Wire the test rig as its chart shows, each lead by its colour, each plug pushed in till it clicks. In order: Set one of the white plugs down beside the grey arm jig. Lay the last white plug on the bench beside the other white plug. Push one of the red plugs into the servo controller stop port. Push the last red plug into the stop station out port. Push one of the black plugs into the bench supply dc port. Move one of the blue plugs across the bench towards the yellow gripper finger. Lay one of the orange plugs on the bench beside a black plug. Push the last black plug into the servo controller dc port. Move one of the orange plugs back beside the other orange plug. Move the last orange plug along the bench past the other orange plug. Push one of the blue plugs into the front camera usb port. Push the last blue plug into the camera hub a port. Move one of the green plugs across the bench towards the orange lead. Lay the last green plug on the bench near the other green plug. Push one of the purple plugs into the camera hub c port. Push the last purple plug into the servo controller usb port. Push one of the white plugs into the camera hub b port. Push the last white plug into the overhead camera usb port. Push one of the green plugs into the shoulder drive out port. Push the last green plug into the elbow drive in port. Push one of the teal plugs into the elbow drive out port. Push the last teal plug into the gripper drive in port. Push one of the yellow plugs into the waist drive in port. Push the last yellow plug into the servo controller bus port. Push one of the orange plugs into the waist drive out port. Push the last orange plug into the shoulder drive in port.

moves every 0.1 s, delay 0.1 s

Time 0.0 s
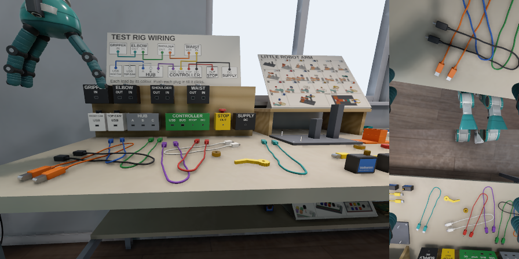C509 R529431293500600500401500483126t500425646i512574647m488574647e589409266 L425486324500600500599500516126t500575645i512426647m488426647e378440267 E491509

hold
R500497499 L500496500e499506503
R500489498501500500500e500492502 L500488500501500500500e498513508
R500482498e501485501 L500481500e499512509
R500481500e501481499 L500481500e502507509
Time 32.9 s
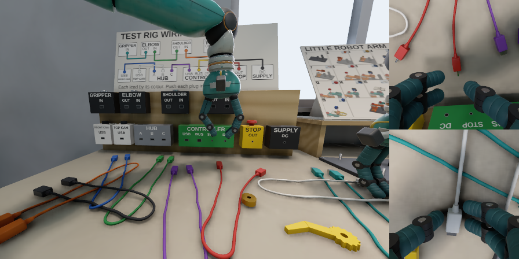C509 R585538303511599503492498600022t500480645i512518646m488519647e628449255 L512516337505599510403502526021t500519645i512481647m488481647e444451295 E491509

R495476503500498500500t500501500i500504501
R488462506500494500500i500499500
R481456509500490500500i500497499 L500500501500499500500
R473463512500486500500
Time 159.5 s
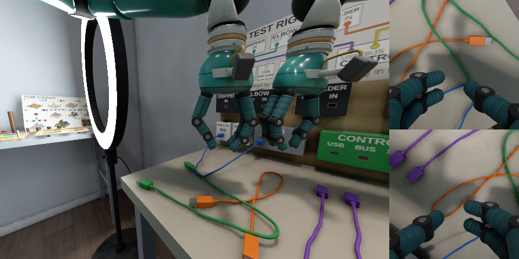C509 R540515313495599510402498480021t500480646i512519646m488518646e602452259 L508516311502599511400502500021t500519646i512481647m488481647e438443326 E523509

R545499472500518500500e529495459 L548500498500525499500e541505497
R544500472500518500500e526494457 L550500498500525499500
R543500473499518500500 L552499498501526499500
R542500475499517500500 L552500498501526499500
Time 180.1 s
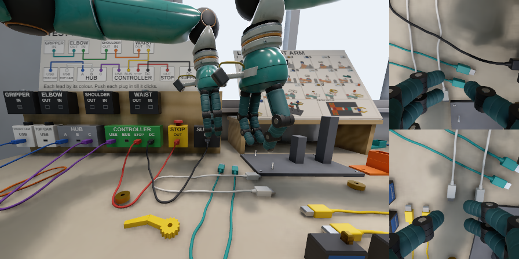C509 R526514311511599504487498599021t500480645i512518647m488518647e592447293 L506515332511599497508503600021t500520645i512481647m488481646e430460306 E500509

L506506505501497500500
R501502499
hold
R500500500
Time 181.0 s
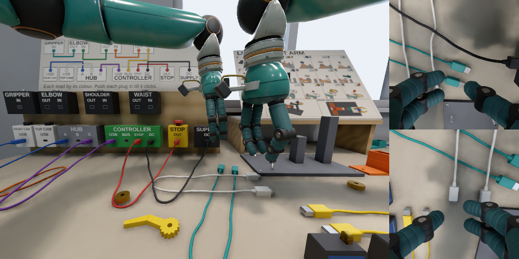C509 R527521310511599503488498599021t500480645i512518647m488518647e592450293 L509517334511599498504502600021t500520645i512481647m488482646e433461306 E500509

R501535500
R500529500e498513504
R500520500e497507503
R500512500
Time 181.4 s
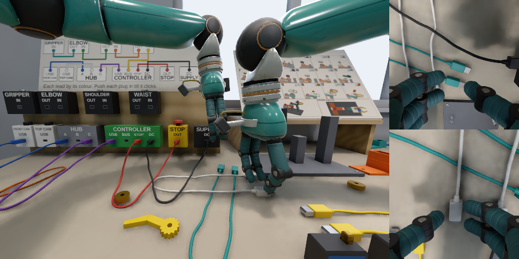C509 R527535310511599503488498599021t500480645i512518647m488518647e591458296 L508517334511599498504502600021t500520645i512481647m488482646e433461306 E500509

R500505500
L500499501
hold
hold
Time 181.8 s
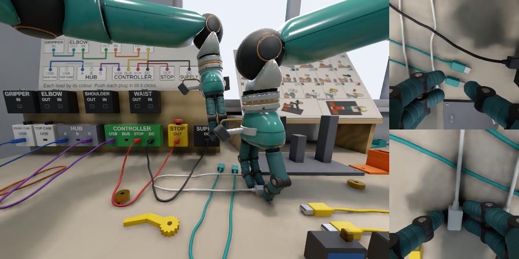C509 R527538310511599503488498599021t500480645i512518646m488518647e591458296 L508516334511599498504502600021t500520645i512481647m488482646e433461307 E500509

Rt500504500i500497500m500496500
Rt500505500i500496500m500495500
Rm500495500
Rt500505500i500496500m500495500
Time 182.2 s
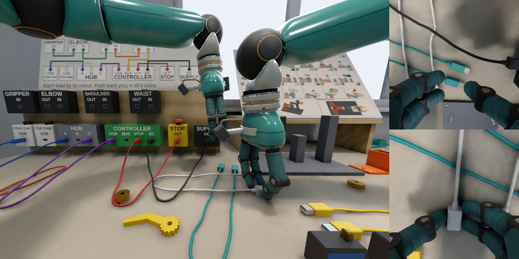C509 R527538310511599504488498599015t500484645i512516646m488515647e591458296 L508516334511599498504502600021t500520645i512481647m488482646e433461307 E500509

Rt500499500i500496500m500495500
Rt500505498i500497499m500496498
Rt500516493i500488496m500488495
Rt500526486i500481492m500482491
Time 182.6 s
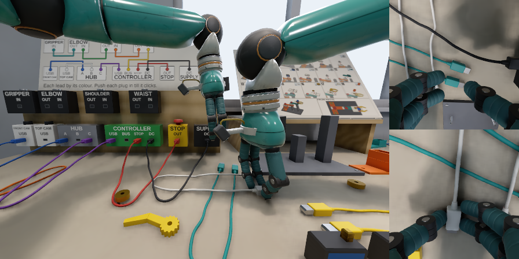C509 R527537310511599504488498599013t500484645i512515646m488513647e591458296 L508516334511599498504502600021t500520645i512481647m488482646e433461307 E500509

R500500499t500528484i500479490m500479489
R500492499t500527485i500478490m500478489 L501500500
R499483497t500521490i500484493m500482492 L504500498
R497482487t500518491i500486494m500484493 L515500492
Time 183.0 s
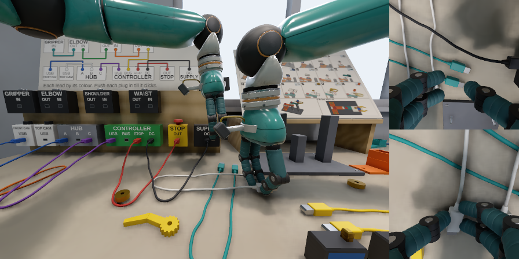C509 R527535310511599503488498599008t500488644i512513646m488513646e591458296 L509516334511599498504502600021t500520645i512481647m488482646e433461307 E500509

R494486476 L528500485e522497499
R492492469t500518491 L536500482e529496498
R491498468 L536499482e530497497
R493501474 L528501485
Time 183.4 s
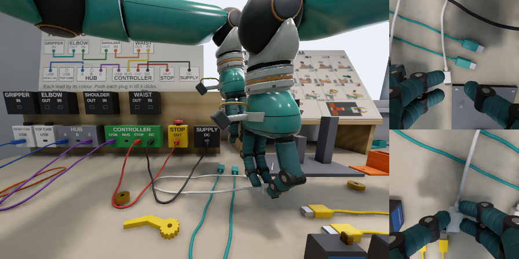C509 R524531299511599503488498599008t500488644i512513646m488513647e590454296 L521517328511599498504502600021t500520645i512481647m488482646e442460306 E500509

R495499483 L520499490
R497500491 L510501495
L503500499
hold
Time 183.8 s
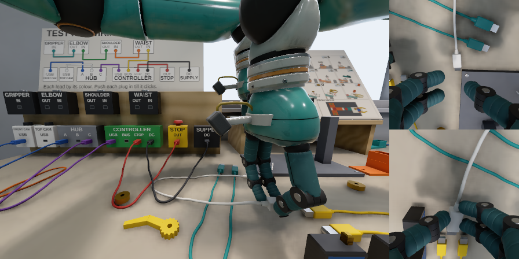C509 R522531292511599503488498599008t500488644i512513646m488513646e587454297 L528517324511599498504502600021t500520645i512481647m488482646e450461305 E500509

hold
L499511501
L499523502500501500500
L499531501
L499532501
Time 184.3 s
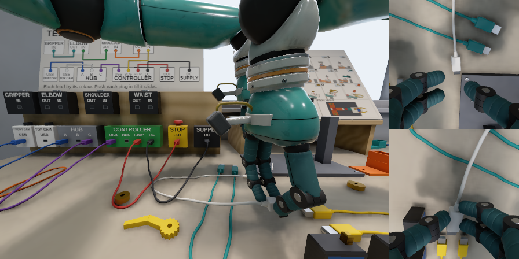C509 R522531292511599503488498599008t500488644i512513646m488513646e588454297 L528522324511599498505502600021t500520645i512481647m488482646e450464305 E500509

L500532501e501515501
L500530500e501513500
L500522500
L500513500
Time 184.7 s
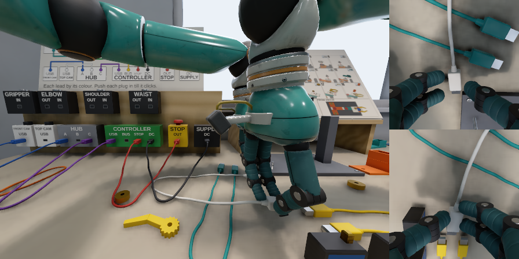C509 R522531293511599503488498599008t500488644i512513646m488513646e588454297 L528536325510599498505502600021t500520645i512481647m488482646e450471306 E500509

L500507499
hold
hold
Lt500495500i500505500m500504500
hold
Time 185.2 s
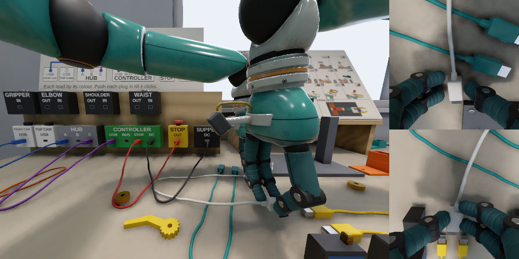C509 R522531293511599503488498599008t500488644i512513646m488513646e588454297 L528539324511599498505502600021t500520645i512482646m488482646e450473306 E500509

Lm500504500
Lt500495500i500505500m500504500
Lt500501500i500501500m500504500
Lt500499500m500501500
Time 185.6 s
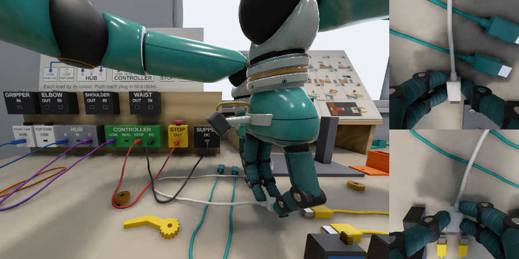C509 R522531293511599503488498599008t500488644i512513646m488513646e588454297 L528539324511599497505502600013t500516646i512485647m488486646e450473306 E500509

Lt500488495i500509497m500508497
Lt500477489i500517493m500515493
Lt500471483i500523489m500521489
Lt500473485
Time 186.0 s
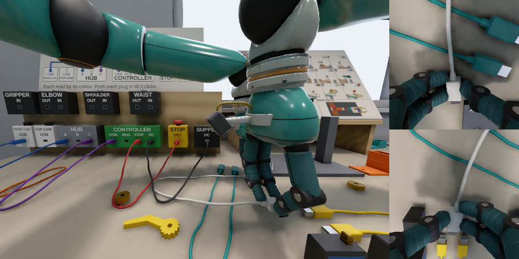C509 R522531293511599503488498599008t500488644i512513646m488513646e588454297 L528539324511599498505502600011t500514645i512485646m488487646e450473306 E500509

R501495500 L500496501i500523490m500522490
R503485500 L501486501t500477488i500519492m500519492
R507475501 L505474500t500482491i500515494m500515494
R513467500 L509465499
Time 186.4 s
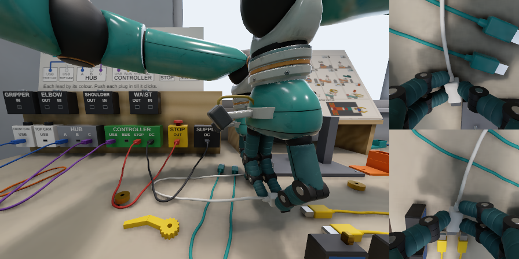C509 R523528292511599503488498599008t500488644i512513646m488513646e589453296 L528537325511599498505502600008t500512644i512487646m488487646e450472306 E500509

R514461500 L511461499
R512458500 L511459500e512476496
R508458500t500521490i500484493m500482492 L509458500e511475495
R505458500t500523488i500482492m500480491 L507458500e509476494
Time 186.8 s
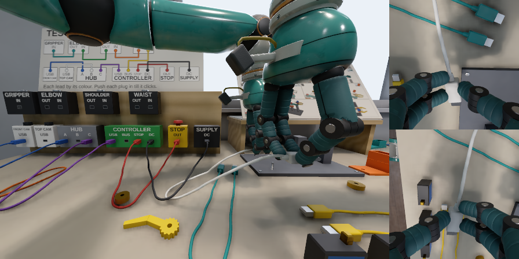C509 R528511292510599503488498599008t500488644i512513646m488513646e596444289 L532520325511599498505502600008t500512644i512487646m488487646e454463304 E500509

R504457501t500522488i500483492 L506458499
R503458501t500518491i500486494m500484493 L505458499
R503460500 L504458500
R502462500 L503458500
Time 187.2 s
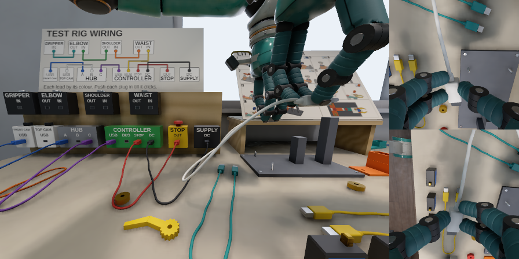C509 R530493292510599503488498599008t500488644i512513646m488513647e598436283 L535502324511599498505502600008t500512644i512487646m488487646e459453302 E500509

R502473500 L503460500
R501488500 L503464500
R499497502500499500500 L498473502500499500500e505484493
R496497505500495500500e495497501 L490485505500496500500e493489498
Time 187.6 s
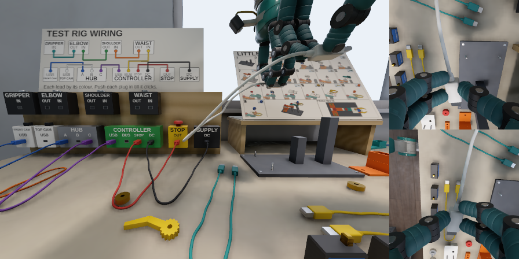C509 R531481292510599503488498599008t500488644i512513646m488513647e598432281 L537484325511599498505502600008t500512644i512487646m488487646e463445298 E500509

R492497509501490500500 L479494509499491500500e482496505
R489498513501486500500 L470498513499488500500e472499508
R487500517501484500500 L465500515499486500500e466499508
R487501518501483500500 L464500514499485500500
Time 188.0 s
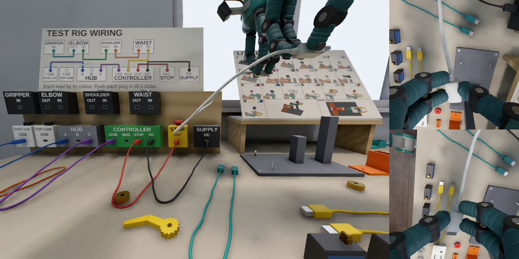C509 R528480296510599505475497597008t500488644i512513646m488513647e595431283 L528480328511599498493503600008t500512644i512487646m488487646e456441299 E500509

R487500518501482500500 L464500513499485500500
R487500519501482500500 L464500513499485500500
R486500520501482500500 L465500512499485500500
R486500521501482500500 L465500511499485500500
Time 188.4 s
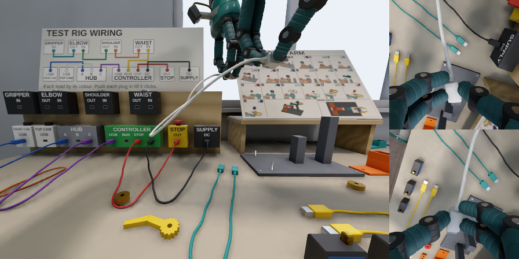C509 R523480303508599508453496588008t500488644i512513646m488513647e590433288 L514480334512599500474504596008t500512644i512487646m488487646e441442302 E500509

R486501521501482501500 L466500510499486500500
R485501522501483501500 L466500509499486499500e469499497
R484500523501483500500 L467500508500485499500
R483500524500482500500 L468500507500485500500
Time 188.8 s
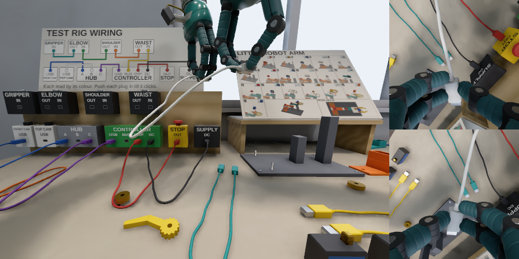C509 R516480314504599512428495570008t500488644i512513646m488513647e584436292 L497480339513599501450505587008t500512644i512487646m488487646e428442302 E500509

R483500524500482501500 L469500507499485500500
R483500524501483501500e485503507 L470500507499485500500
R482500525501483501500e482502507 L470500507499485500500
R481500525501483501500 L471500506499486499500
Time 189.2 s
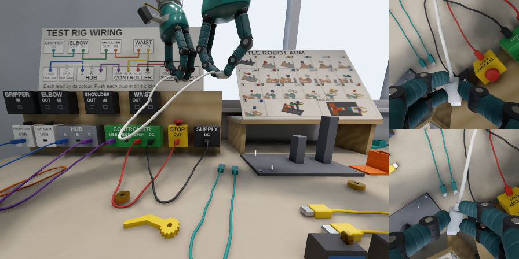C509 R508480325500599513412494548008t500488644i512513646m488513647e577439296 L483480342512599504431506573008t500512644i512487646m488487646e416442300 E500509

R482500523501484501500 L475500505499488499500
R486500517501488501500t500519491i500485494m500483493 L482500504500491500500
R492500510501493500500t500518491i500486494m500484493 L490500502500494500500
L496500500
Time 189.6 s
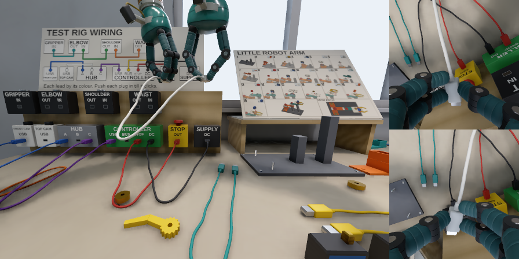C509 R501480335496599513404493527008t500488644i512513646m488513647e569440299 L473479344513599505419507559008t500512644i512487646m488487646e409443297 E500509

R500500501
hold
hold
hold
B501502502
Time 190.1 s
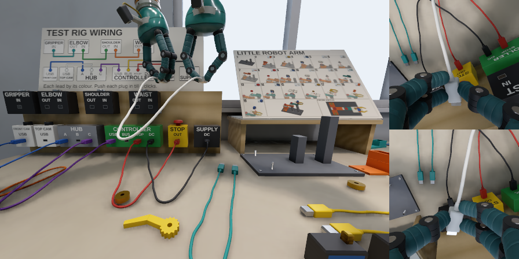C509 R500480336496599514403493525008t500488644i512513646m488513647e568441299 L471480345513599505418507557008t500512644i512487646m488487646e408443297 E500509

B502506508
R499500500 B503512517
B505518525
B507524532
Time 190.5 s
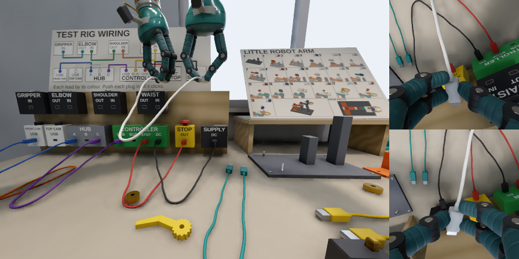C509 R500480336496599514403493525008t500488644i512513646m488513647e570441298 L472479345512599505418507557008t500512644i512487646m488487646e409443298 E500509

B508528539
B508531544
B509533547
B509535548
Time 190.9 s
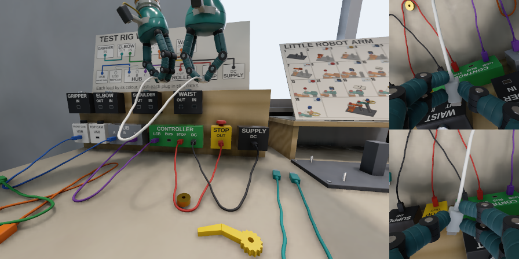C509 R500480336496599513403493525008t500488644i512513646m488513647e572441297 L471480345513599505418507557008t500512644i512487646m488487646e411443298 E500509

B509535549
B509533546
B508532544
B507529540
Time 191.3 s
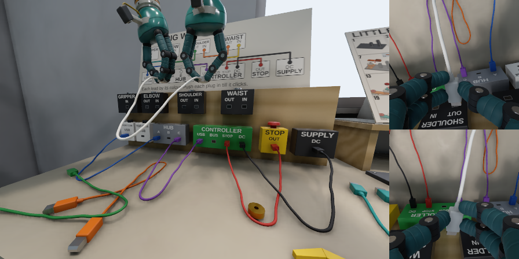C509 R500480336496599513403493525008t500488644i512513646m488513647e572441298 L471480345513599505418508557008t500512644i512487646m488487646e411443298 E500509

B507523533
B506518526
B504513518
B502507510
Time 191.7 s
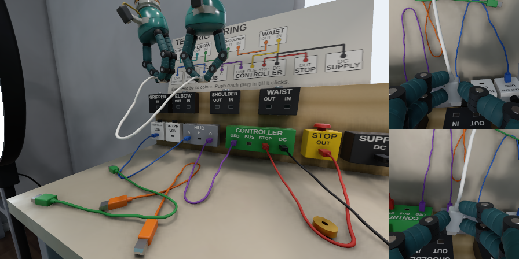C509 R500480336496599513403493525008t500488644i512513646m488513647e570441299 L471480345513599505418508557008t500512644i512487646m488487646e409443297 E500509

hold
hold
hold
hold
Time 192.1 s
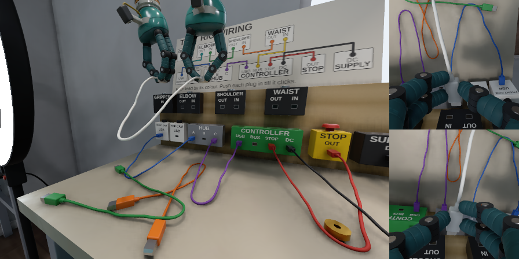C509 R500480336496599514403493525008t500488644i512513646m488513647e568441300 L472479345513599505418507557008t500512644i512487646m488487646e407443297 E500509

hold
hold
hold
R498506507 L497508506
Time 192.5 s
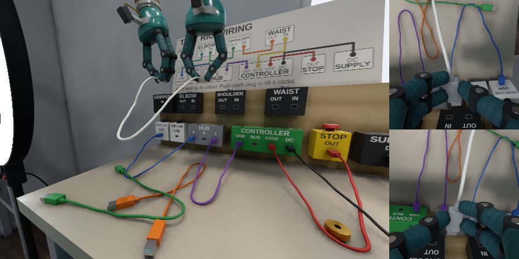C509 R500480336496599514403493525008t500488644i512513646m488513647e568441299 L471479345513599505418507557008t500512644i512487646m488487646e408443297 E500509

R495514514 L494517514
R493524522 L493527522
R493531528 L494533527500499500500
R496537528500499500500 L497538528
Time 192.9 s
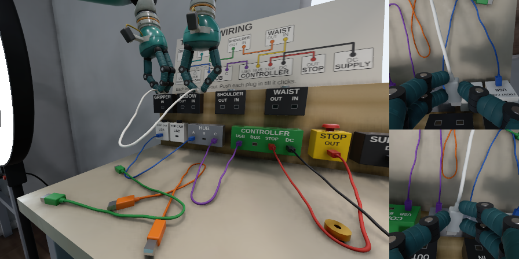C509 R498487343496599513403493525008t500488644i512513646m488513647e565444301 L469488352513599505418508557008t500512644i512487646m488487646e408447299 E500509

R500540525t500519490i500485493m500483492 L499541526t500481490i500516493m500516493
R503544520t500522488i500483492m500480491e499521505 L502544520t500478489i500518492m500519492e509519507
R504546515t500519490i500485493m500483492 L504546515t500476486i500520490m500521490e508519506
R505546512t500522489i500483493m500481491 L505546512t500474485i500521490
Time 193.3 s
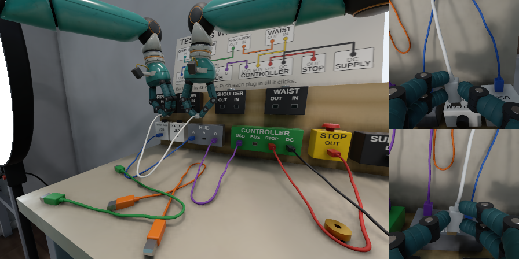C509 R498506353496599513403493524008t500488644i512513646m488513647e562454304 L469507362513599505418508556008t500512644i512487646m488487646e412456302 E500509

R505543511t500521489i500484493 L505543511t500479489i500517492m500518492
R504535509t500518491i500486494m500484493 L504535508t500482491i500515494m500515493
R502524506 L503523506
R501512502 L501512503
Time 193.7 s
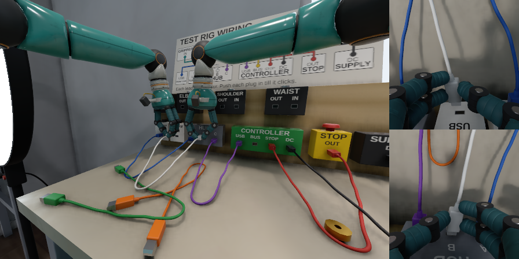C509 R500523358496599513403493524008t500488644i512513646m488513647e562464306 L471524366513599505418508556008t500512644i512487646m488487646e416466304 E500509

R501503500
hold
hold
L502500505
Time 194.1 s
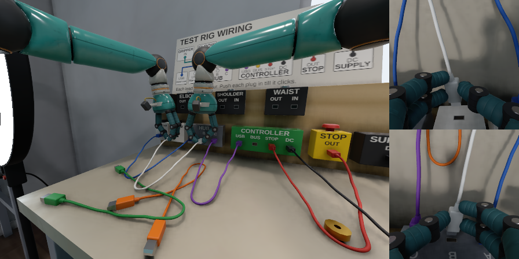C509 R500525358496599513403493524008t500488644i512513646m488513647e562465306 L471526366513599505418507556008t500512644i512487646m488487646e417467305 E500509

L504500509
L506499511
L505499510500500501500
L503500506
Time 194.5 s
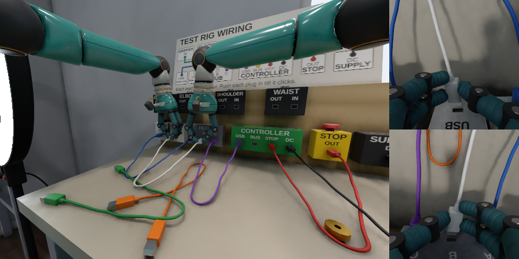C509 R500525358496599513403493524008t500488644i512513646m488513647e562465306 L473526370513599505418508556008t500512644i512487646m488487646e422468306 E500509

L501500502
hold
hold
hold
hold
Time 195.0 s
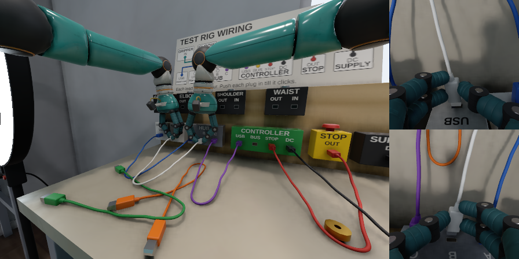C509 R500525358496599513403493524008t500488644i512513646m488513647e562465306 L473526371512599505418507556008t500512644i512487646m488487646e424468306 E500509

L501500501
L501500502
L501500503
L501500503
L502500503
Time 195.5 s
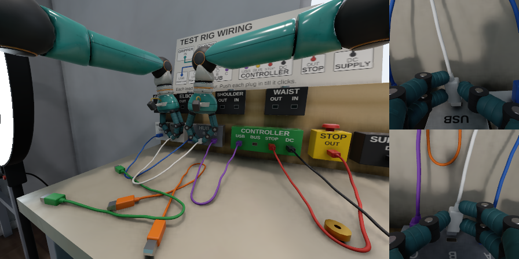C509 R500525358496599513403493524008t500488644i512513646m488513647e562465306 L474526372512599505418507556008t500512644i512487646m488487646e426468306 E500509

L502499504t500481490i500516493m500517493
L502499505t500478489i500519492m500519492
L503499506t500476486i500521490m500521490
L503499506t500475486i500522490m500522490
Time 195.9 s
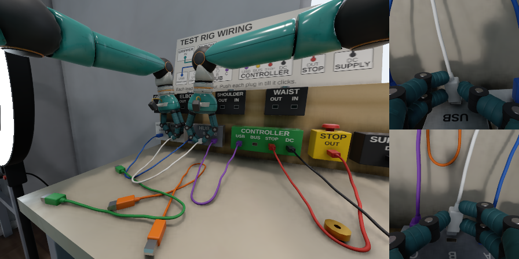C509 R500525358496599513403493524008t500488644i512513646m488513647e562465306 L474526373512599505418507556008t500512644i512487646m488487646e428468307 E500509

hold
hold
L501500501500500500500
hold
